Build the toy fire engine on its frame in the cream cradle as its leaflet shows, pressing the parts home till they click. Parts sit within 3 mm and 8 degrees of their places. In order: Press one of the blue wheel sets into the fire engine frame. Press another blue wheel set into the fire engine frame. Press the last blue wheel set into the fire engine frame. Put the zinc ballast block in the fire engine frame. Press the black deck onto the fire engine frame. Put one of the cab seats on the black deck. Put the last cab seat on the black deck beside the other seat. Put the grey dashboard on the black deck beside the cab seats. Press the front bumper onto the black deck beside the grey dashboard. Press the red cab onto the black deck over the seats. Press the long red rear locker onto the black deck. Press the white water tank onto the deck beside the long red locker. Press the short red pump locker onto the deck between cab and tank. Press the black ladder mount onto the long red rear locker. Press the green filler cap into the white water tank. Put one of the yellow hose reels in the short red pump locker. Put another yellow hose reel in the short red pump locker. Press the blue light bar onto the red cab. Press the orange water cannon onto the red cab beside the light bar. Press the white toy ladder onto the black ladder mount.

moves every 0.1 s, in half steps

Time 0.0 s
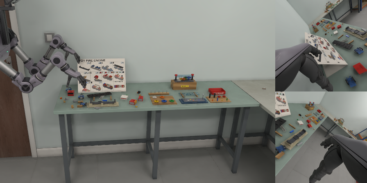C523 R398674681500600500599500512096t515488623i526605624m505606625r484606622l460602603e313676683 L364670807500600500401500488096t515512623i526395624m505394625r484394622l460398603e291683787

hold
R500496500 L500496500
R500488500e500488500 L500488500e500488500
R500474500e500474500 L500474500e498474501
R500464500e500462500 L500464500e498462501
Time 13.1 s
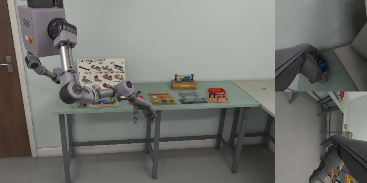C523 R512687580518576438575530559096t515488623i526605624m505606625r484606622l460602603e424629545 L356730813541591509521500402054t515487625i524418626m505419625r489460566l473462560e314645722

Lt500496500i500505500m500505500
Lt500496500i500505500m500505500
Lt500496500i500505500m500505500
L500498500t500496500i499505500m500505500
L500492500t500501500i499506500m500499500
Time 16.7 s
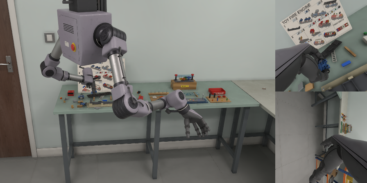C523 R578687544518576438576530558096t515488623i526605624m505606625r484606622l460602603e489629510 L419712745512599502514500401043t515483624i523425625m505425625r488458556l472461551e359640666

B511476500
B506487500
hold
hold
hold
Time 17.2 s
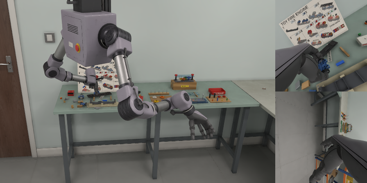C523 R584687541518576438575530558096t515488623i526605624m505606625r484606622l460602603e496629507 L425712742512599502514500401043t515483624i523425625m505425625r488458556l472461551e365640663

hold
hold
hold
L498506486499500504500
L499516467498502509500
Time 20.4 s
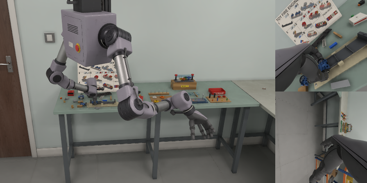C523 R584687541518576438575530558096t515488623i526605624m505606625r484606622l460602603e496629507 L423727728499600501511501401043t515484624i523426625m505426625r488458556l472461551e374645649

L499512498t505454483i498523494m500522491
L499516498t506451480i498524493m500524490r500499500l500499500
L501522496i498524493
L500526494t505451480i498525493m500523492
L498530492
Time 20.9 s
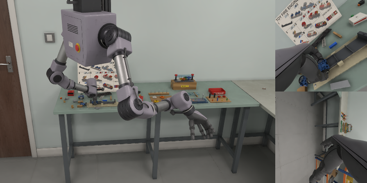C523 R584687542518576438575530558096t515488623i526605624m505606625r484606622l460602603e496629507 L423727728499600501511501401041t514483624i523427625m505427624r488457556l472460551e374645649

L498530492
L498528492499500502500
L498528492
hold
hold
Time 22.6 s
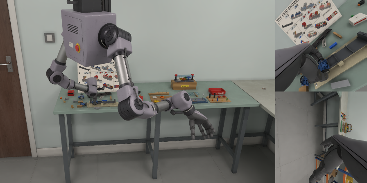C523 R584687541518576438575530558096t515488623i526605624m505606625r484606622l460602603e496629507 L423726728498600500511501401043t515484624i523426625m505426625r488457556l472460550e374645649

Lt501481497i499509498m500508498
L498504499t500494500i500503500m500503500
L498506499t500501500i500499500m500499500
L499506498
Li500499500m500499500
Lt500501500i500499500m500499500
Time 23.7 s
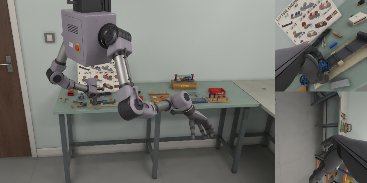C523 R584687541518576438575530558096t515488623i526605624m505606625r484606622l460602603e496629507 L423726728498600500511501401056t515489625i524418626m505418625r488458561l473462556e374645649

L492464509t500502500i500497500m500497500r500501504l500500504
L472456525r500502504l500500503
L451456545500498500500m500498500
L431470565499498498500i500499500
L419486580499498498500r500500501
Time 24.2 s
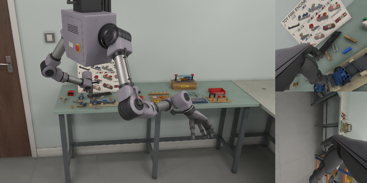C523 R584687541518576438575530558096t515488623i526605624m505606625r484606622l460602603e496629507 L413717736499600500512500401062t515492625i524415626m505415625r489460565l473463559e361637659

L414496583500498500500
L417500580500496500500
L421508573
L437514558
L462520534
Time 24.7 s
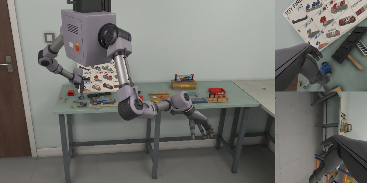C523 R584687541518576438575530558096t515488623i526605624m505606625r484606622l460602603e496629507 L391719757500600500514500401062t515492625i524415626m505415625r489460566l473463559e352625678

L484520515502498499500
L495516504
L499510502500500500500
hold
hold
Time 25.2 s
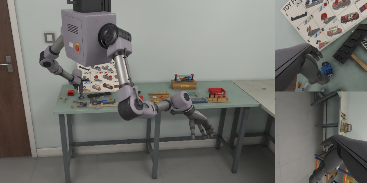C523 R584687541518576438575530558096t515488623i526605624m505606625r484606622l460602603e496629507 L390722758500600500514500401062t515492625i524415626m505415625r489460566l473463559e355627678

hold
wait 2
L501514498500502500500
L503528495500504500500
L503534495
L499528498
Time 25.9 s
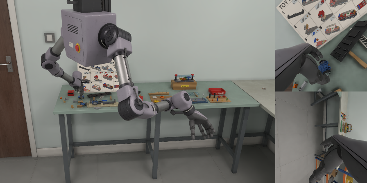C523 R584687541518576438575530558096t515488623i526605624m505606625r484606622l460602603e496629507 L391725758500600500512500401062t515492625i524415626m505415625r489460566l473463559e358631677

L500516500
L500506500
hold
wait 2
Lt500497500i500503500m500503500
Lt500495500i500504500m500505500
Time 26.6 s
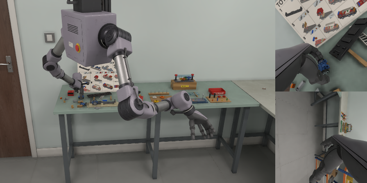C523 R584687541518576438575530558096t515488623i526605624m505606625r484606622l460602603e496629507 L391728758500600500512500401062t515492625i524415626m505415625r489460566l473463559e360633676

L499498498i500504500m500505500
Lt500496500i500505500m500505500
L500500500t500496500i500505500m500505500
Lt500496500i500505500m500505500
Lt500496500i500505500m500505500
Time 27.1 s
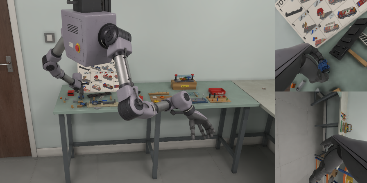C523 R584687541518576438575530558096t515488623i526605624m505606625r484606622l460602603e496629507 L391728757500600500512500401047t515485625i523423626m505423625r489460566l473463559e359633676

Lt500496500i499506500m500505500
Lt500501500i500503500m500499500
Lt501493499i500503499m500502499r500500499
Lt501486498i500505499m500505498r500500497l500500498
Lt502480497i499508499m500509498
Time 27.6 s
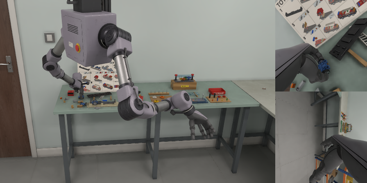C523 R584687541518576438575530558096t515488623i526605624m505606625r484606622l460602603e496629507 L391728757500600500512500401044t515484624i523425625m505425625r489460565l473463559e359633676

Lt501482497i499508498m500508498r500500497l500500497
Lt501482497i499510498m500510498r500500497
Ll500500498
Lr500500497l500500498
hold
Lr500499497l500500498
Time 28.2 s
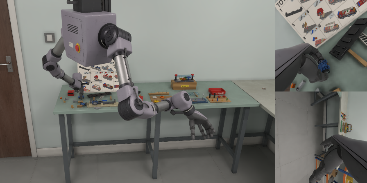C523 R584687541518576438575530558096t515488623i526605624m505606625r484606622l460602603e496629507 L390728757500600500512500401043t514483624i523426625m505425625r489460560l473463555e359633676

hold
Lr500499498l500499498
L500494500
L500484500r500499498l500499498
L507466496
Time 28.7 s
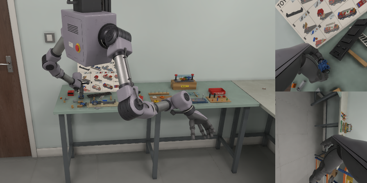C523 R584687541518576438575530558096t515488623i526605624m505606625r484606622l460602603e496629507 L391727757500600500512500401043t514483624i523426625m505426625r488459557l473462552e358631676

L520448490
L547448476r500499500l500499499
L582464458
L608482442
L617494437
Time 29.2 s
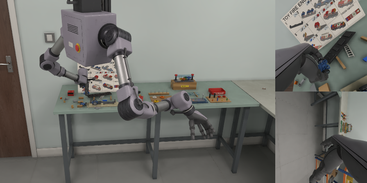C523 R584687541518576438575530558096t515488623i526605624m505606625r484606622l460602603e496629507 L403717751500600500512500401043t514483624i523426625m505426625r488457556l472461551e358632671

L619500437
L619502437
L616506440
L608514442
L579522456
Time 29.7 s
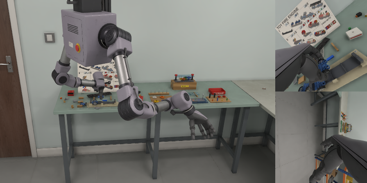C523 R584687541518576438575530558096t515488623i526605624m505606625r484606622l460602603e496630507 L434717734500600500513500401043t514483624i523426625m505426625r488457556l472461551e384649652

L541526478
L513524494
L502518499
L501512498
L501508498
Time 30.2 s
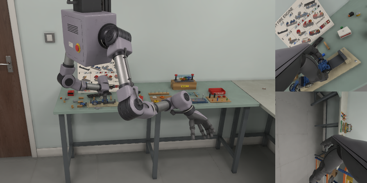C523 R584687541518576438575530558096t515488623i526605624m505606625r484606622l460602603e496629507 L443723730500600500512500401043t514483624i523426625m505426625r488457556l472461551e391651649

hold
L500502500
hold
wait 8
L499500502500502500500
L497502505500504500500
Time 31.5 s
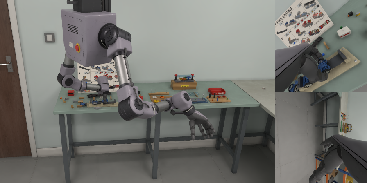C523 R584687541518576438575530558096t515488623i526605624m505606625r484606622l460602603e496629507 L443723730500600500511500401043t514483624i523426625m505426625r488457556l472461551e391651649

L497508505
L498514501
L500514500
L500512500
hold
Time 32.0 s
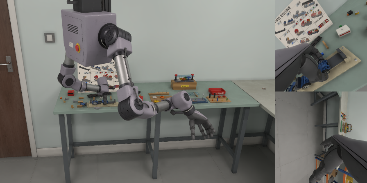C523 R584687541518576438575530558096t515488623i526605624m505606625r484606622l460602603e496629507 L443726730500600500511500401043t515484624i523426625m505426625r488457556l472461551e391651650

hold
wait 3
L498508499t504469492i499515497m500514495l500500501
L498512499t506454483i498523494m500522492r500500501
L499516496t506451480i498524493m500523491l500499500
L499522496t506451479i498524493m500523491r500500499
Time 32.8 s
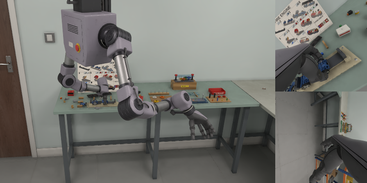C523 R584687541518576438575530558096t515488623i526605624m505606625r484606622l460602603e496629507 L443727730500600500510500401041t515483624i523427625m505427624r488457557l472460551e391651650

L498528494t505451480i498525492r500500499
L498530494
L496528495i498524493
L496528493
hold
hold
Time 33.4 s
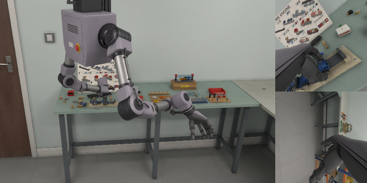C523 R584687541518576438575530558096t515488623i526605624m505606625r484606622l460602603e496630507 L443727731500600500511500401041t514484624i523428624m505428624r488457556l472460551e392652650

L496512495t505456485i498520495m500519494
L497498497t504462489i499517496m500516496
L498494499t504466491i499516497m500515496
L498494499t503469492i499515497m500514496
L498494501t503472494i499515497
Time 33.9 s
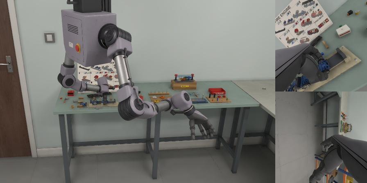C523 R584687541518576438575530558096t515488623i526605624m505606625r484606622l460602603e496629507 L443726730500600500511500401042t514483624i523426625m505426625r488457556l472460551e391652650

Lt502473494i499514497m500513496
Lt502474494
Li499513497m500512496
Lt502475495
hold
Lt502476495i499512497
hold
Lt501481497i499509499m500509498
L498504499t500494500i500503500m500503500
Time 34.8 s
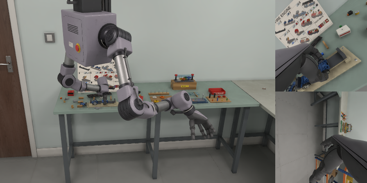C523 R584687541518576438575530558096t515488623i526605624m505606625r484606622l460602603e496629507 L443726730500600500511500401043t515484624i523426625m505426625r488457556l472460551e391651650

L498506499t500501500i500500501m500499500
Li500499500
Lt500501500
L500502500m500499500
L500502500t500503500i500497500m500497500
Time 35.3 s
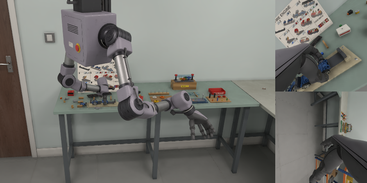C523 R584687541518576438575530558096t515488623i526605624m505606625r484606622l460602603e496629507 L442726730500600500511500401047t515487625i523425626m505424625r488457556l472460551e391651650

Lt500505500i501493500m500493500r500501503l500501502
Lr500501505l500501504
Lt500501500r500501505l500501504
L500496500r500501506l500501505
L500484500r500501505l500501504
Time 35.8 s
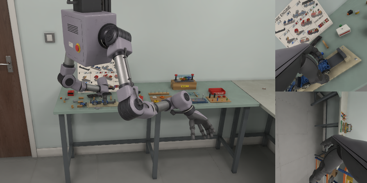C523 R584687541518576438575530558096t515488623i526605624m505606625r484606622l460602603e496629507 L442726730500600500511500401057t515490625i524418626m505418625r489459563l473461556e391651650

L496468499501496502500t500499500r500501504l500501504
L477456498499480504500l500501502
L456454498496462507500
L435470498493444510500r500500501
L424486497491434513500
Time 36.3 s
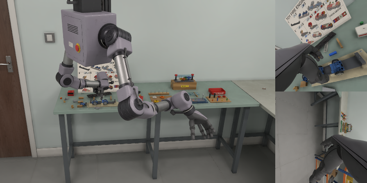C523 R584687541518576438575530558096t515488623i526605624m505606625r484606622l460602603e496629507 L431717729495600495541498409057t515489625i524418626m505418625r489460566l473462559e388651651

L418496497489430513500
L416500497487430512500
L414500498484428511500
L414500498484428509500
L418504498485432506500
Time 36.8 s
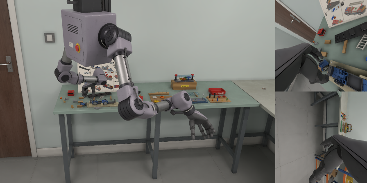C523 R584687541518576438575530558096t515488623i526605624m505606625r484606622l460602603e496629507 L409716728495598479588494453057t515489625i524418626m505418625r489460566l473462559e382648664

L429510498487442504500
L449518498490460503500
L473522499494478502500
L489518499496490501500
L496510501
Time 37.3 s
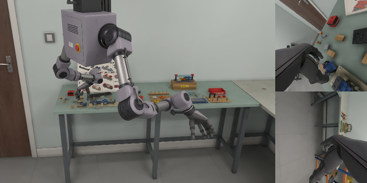C523 R584687541518576438575530558096t515488623i526605624m505606625r484606622l460602603e496629507 L400721727500596472597493478057t515489625i524418626m505418625r489460566l473462559e377645673

L498504501
L500502500500500500500
hold
hold
hold
L499516496502502499500
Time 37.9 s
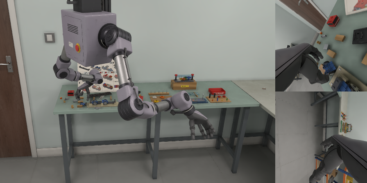C523 R584687541518576438575530558096t515488623i526605624m505606625r484606622l460602603e496629507 L400721727500596472597493478057t515489625i524418626m505418625r489460566l473462559e378645673

L500530494501504498500
L500538492
L501530498
L500518500
hold
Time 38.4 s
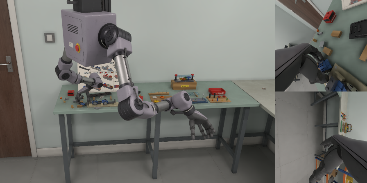C523 R584687541518576438575530558096t515488623i526605624m505606625r484606622l460602603e496629507 L400729726501596472597492476057t515489625i524418626m505418625r489460566l473462559e381647671

hold
L500500500
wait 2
Lt500497500i500503500m500504500
Lt500495500i500505500m500505500
L501500502m500505500
Lt500496500i500505500m500505500
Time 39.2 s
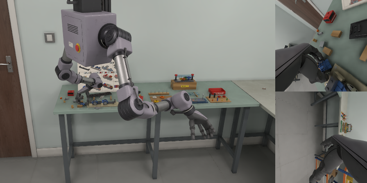C523 R584687541518576438575530558096t515488623i526605624m505606625r484606622l460602603e496629507 L400729726501596472597493476049t515486625i523422626m505422625r489460566l473462559e382647672

Lt500496500i499506500m500505500
Lt500501500m500502500
Lt500497499i500502499
Lt501490499i500504499m500504499r500500498l500500499
L502500499t501483498i500506499m500507498r500500497l500500497
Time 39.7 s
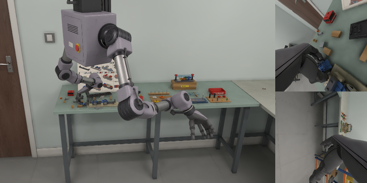C523 R584687541518576438575530558096t515488623i526605624m505606625r484606622l460602603e496629507 L400729726501596472597493476045t515485624i523425625m505425626r489460566l473462559e382647672

Lt501482497i499508499m500508497
Lt501482497i499510498m500510497r500500497
Li499511498r500500497l500500498
Ll500500498
Lr500500497l500500498
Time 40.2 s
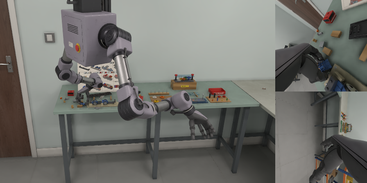C523 R584687541518576438575530558096t515488623i526605624m505606625r484606622l460602603e496629507 L400729726501596472597493476043t515483624i523425625m505425625r489460561l473462555e382647672

L500494500l500499498
L500482500
L500464500500502500500t502482497r500499497l500499498
L502442501500506500500
L513434501502524499500
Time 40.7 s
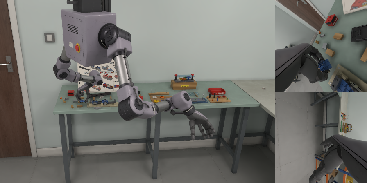C523 R584687541518576438575530558096t515488623i526605624m505606625r484606622l460602603e496629507 L400723726500596473597493475043t515483624i523426625m505425625r488459558l473461553e377645672

L525442501504550499500r500499499l500499499
L533464499501570498500
L537484500501578498500
L535496500503576497500
L537502500503578495500
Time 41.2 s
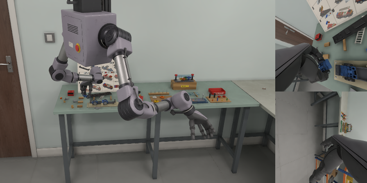C523 R584687541518576438575530558096t515488623i526605624m505606625r484606622l460602603e496629507 L408712727487597479566492425043t515483624i523426625m505425625r488458556l472460551e374645661

L537502500503578495500
L535502500503578495500
L535502500502578493500
L534502501500578494500
L534500501500576494500
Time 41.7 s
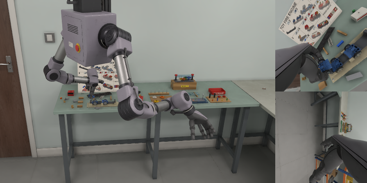C523 R584687541518576438575530558096t515488623i526605624m505606625r484606622l460602603e496629507 L417712728481598492500492400043t515483624i523426625m505425625r488458556l472460551e367642654

L535500500498578494500
L534502501498578492500
L534500501496580493500
L532500501496578495500
L532500503496576495500
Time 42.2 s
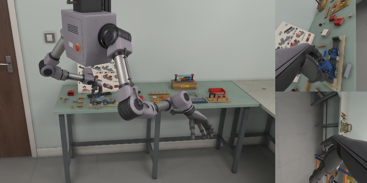C523 R584687541518576438575530558096t515488623i526605624m505606625r484606622l460602603e496629507 L426712728484599504434492426043t515483624i523426625m505425625r488458556l472460551e359635660

L534500503494576495500
L534500503494578495500
L534500503493578498500
L532500503493578498500
L535498505493576498500
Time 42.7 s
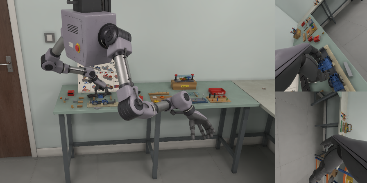C523 R584687541518576438575530558096t515488623i526605624m505606625r484606622l460602603e496629507 L435713729490599509401492488043t515483624i523426625m505425625r488458556l472460551e358631676

L533498505494576500500
L534500503492578500500
L534500503492578500500
L537498504492578502500
L536498502495576504500
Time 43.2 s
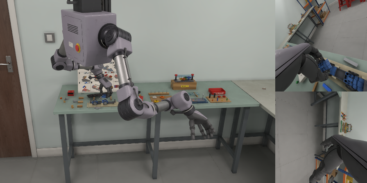C523 R584687541518576438575530558096t515488623i526605624m505606625r484606622l460602603e496629507 L444713730496599510417492555043t515483624i523426625m505425625r488458556l472460551e372636689

L536498502495578504500
L536500502495580504500
L535504505495576506500
L532514503498570507500
L527520501497556505500
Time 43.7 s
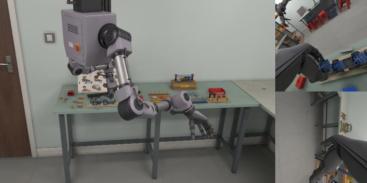C523 R584687541518576438575530558096t515488623i526605624m505606625r484606622l460602603e496630507 L453714731499600509472491596043t515483624i523426625m505425625r488458556l472460551e401645691

L516526498497532503500
L504524499499512502500
L500518500501504502500
L502512501
L502508501
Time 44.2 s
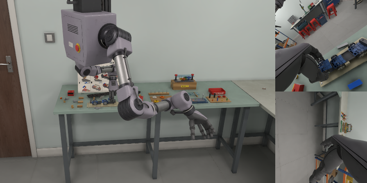C523 R584687541518576438575530558096t515488623i526605624m505606625r484606622l460602603e496629507 L455719730499600508487492599043t515483624i523426625m505425625r488458556l472460551e411646690

L500506500
L499502498500502500500
hold
L500500500
hold
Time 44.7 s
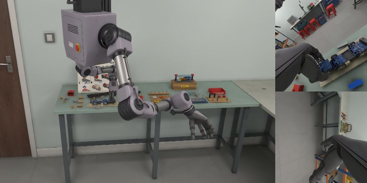C523 R584687541518576438575530558096t515488623i526605624m505606625r484606622l460602603e496629507 L455720730499600508488492599043t515483624i523426625m505425625r488458556l472460551e412646690

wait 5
Lt501482497i499510499m500509498r500499500l500499499
hold
hold
L502500501501498502500
L505504503499498504500
